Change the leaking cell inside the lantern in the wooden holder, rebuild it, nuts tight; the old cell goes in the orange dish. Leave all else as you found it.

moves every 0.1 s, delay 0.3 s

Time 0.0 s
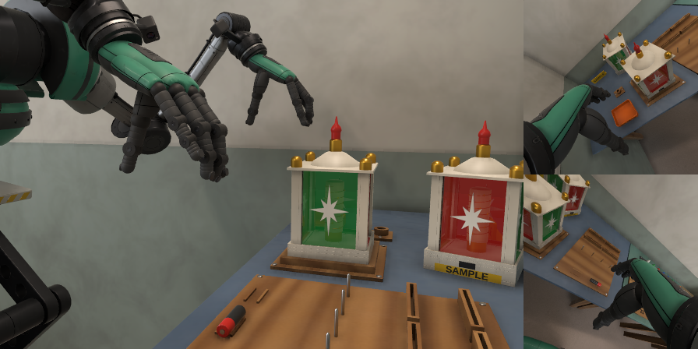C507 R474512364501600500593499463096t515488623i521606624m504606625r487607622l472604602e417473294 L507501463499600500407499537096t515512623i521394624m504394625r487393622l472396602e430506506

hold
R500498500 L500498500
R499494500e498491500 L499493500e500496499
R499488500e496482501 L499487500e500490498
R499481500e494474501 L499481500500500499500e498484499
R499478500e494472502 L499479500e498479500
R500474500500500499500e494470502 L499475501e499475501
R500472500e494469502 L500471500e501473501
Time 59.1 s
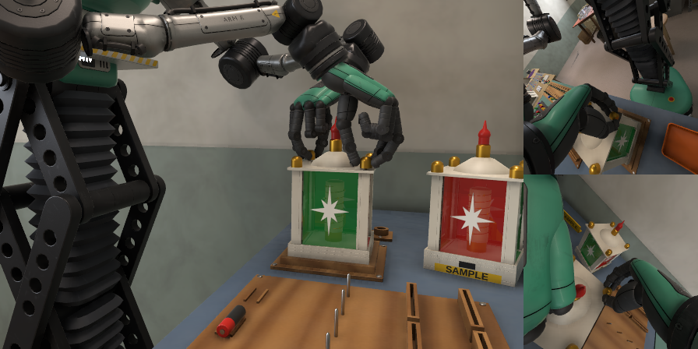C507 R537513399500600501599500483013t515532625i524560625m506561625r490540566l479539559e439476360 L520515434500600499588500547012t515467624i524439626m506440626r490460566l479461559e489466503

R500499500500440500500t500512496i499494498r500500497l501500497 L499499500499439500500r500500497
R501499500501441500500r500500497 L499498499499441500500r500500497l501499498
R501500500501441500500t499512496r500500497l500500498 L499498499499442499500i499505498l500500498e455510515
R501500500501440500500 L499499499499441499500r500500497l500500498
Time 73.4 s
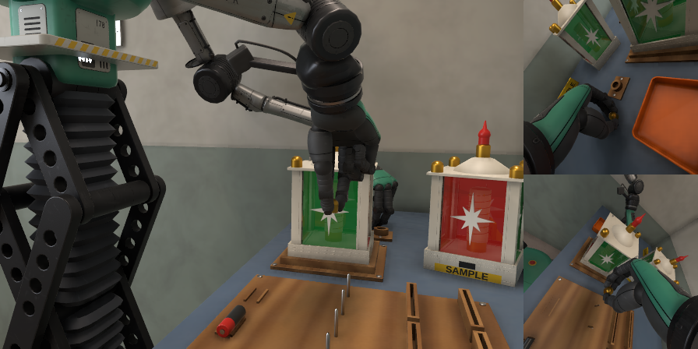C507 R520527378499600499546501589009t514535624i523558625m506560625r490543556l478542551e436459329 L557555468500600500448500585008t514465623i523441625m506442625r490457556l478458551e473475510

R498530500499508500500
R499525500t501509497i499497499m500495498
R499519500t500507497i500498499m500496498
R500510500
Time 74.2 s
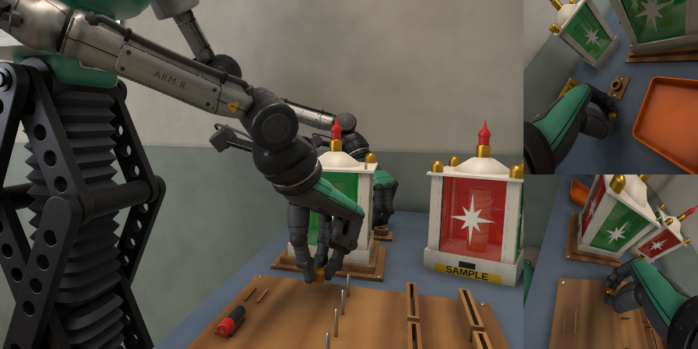C507 R517548377500600500575500566010t514535624i523558624m506560624r490543556l478542551e429466333 L557555468500600500448500585008t514465623i523441625m506442625r490457556l478458551e473475510

R501500500
R501503500
R500505500
R499505500
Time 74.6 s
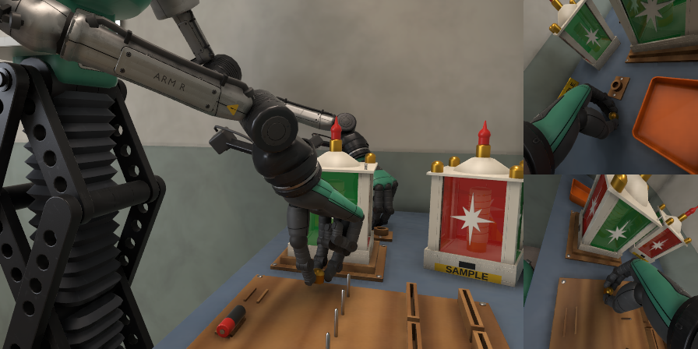C507 R517549377500600500575500566010t514534624i524558624m506560624r490543556l478542551e429466333 L557555468500600500448500585008t514465623i523441625m506442625r490457556l478458551e473475510

R500505500
R500505500
R500506500
R500505500
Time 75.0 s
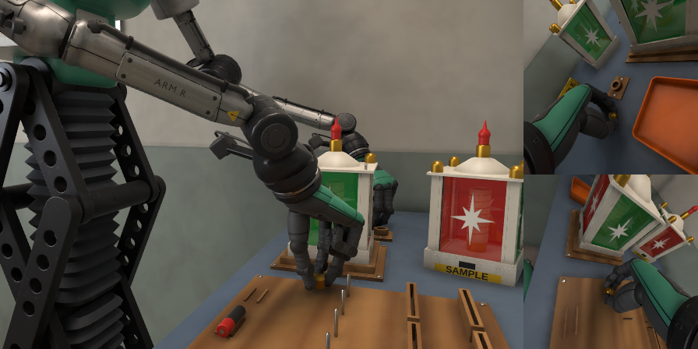C507 R517550377500600500575500566010t514534624i524558624m506560624r490543556l478542551e429467334 L557555468500600500448500585008t514465623i523441625m506442625r490457556l478458551e473475510

R500500500
Rt501509497i499497499m500495498
R500500500
hold
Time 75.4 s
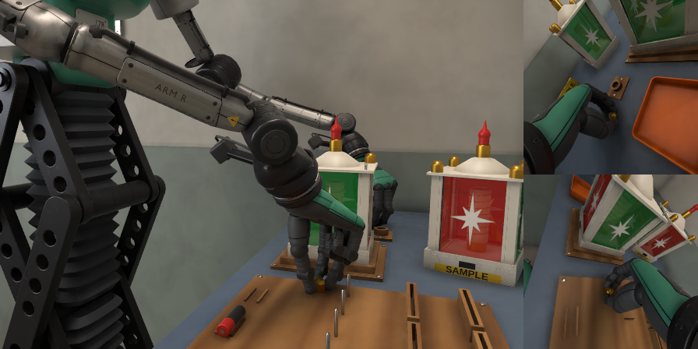C507 R517551377500600500575500566010t514534624i524558624m506560624r490543556l478542551e430467335 L557555468500600500448500585008t514465623i523441625m506442625r490457556l478458551e473475510

hold
hold
Rt501506499i499498500m500496499 Lt501492498i499506498m500504498
Rt500502500i500499500m500499500 Lt500497499i500502499m500501499
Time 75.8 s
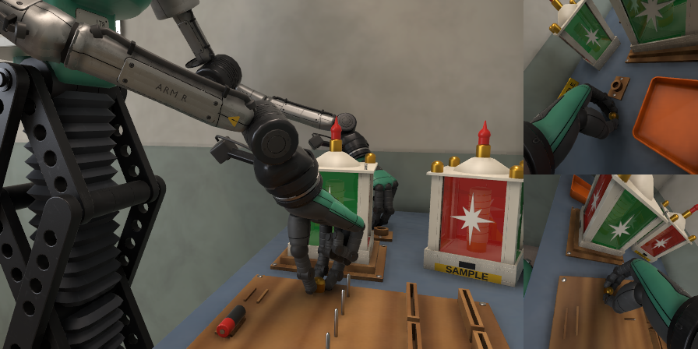C507 R517551377500600500575500566009t514535624i523558624m506560624r490543556l478542551e430467335 L557555468500600500448500585008t514465623i523441625m506442625r490457556l478458551e473475510

Rt500499500i500500499m500501500 Lt500501500i500499500m500499500
Rt500499500i500501500 Li500498500m500498500
Rt500498500i500502500m500502500 Lt500501500i500498500m500498500
R500499500t500497500i500503500m500502500 L500498500t500502500i500497500m500497500
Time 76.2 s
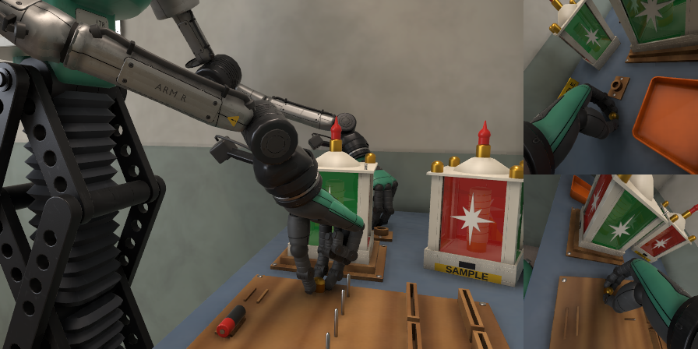C507 R517551377500600500575500566010t514534624i523559625m506561625r490543556l478542551e430467335 L557555468500600500448500585010t514466624i524441625m506442624r490457556l478458551e473475510

R500492500t500494500i500506500m500505500r500499501l500499501 L500492500t500506500i500494500m500493500r500501502l500501501
R500483500t501493500i500506501r500497503 L500483500t501506500i500494500m500493500r500503503
R500469500500502499500t501495500r500498506l501498505 L499469499500502500500r500502506l500501504
R498459501500505500500t501498500r500499504l501499503 L498458497500505500500t501502501m500498501r500501504
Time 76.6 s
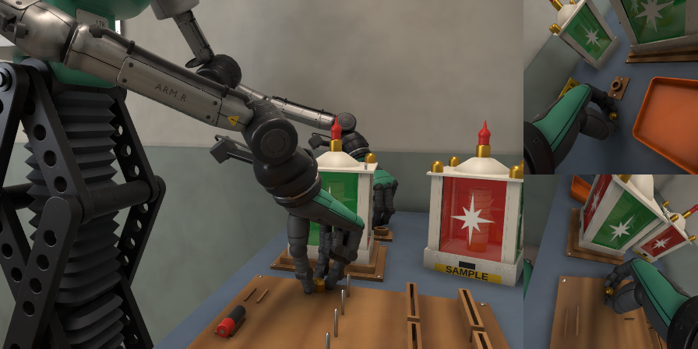C507 R517551377500600500575501566016t514532624i523561624m506563625r490543556l478542551e430467335 L557554468500600500448500585015t514468624i524438625m506439625r490457556l478458551e473475510

R495450506501514500500r500500503l500499503 L495451489500515500500r500500503l501501506
R492447510501524501500i500501500r500500502l500499504 L491449481500525500500r500499504
R489448512500531501500r500500502 L490450475500533500500r500500504l501501504
R489449513500535501500r500500502l501500503 L490453473500536501500r500500502l500500502
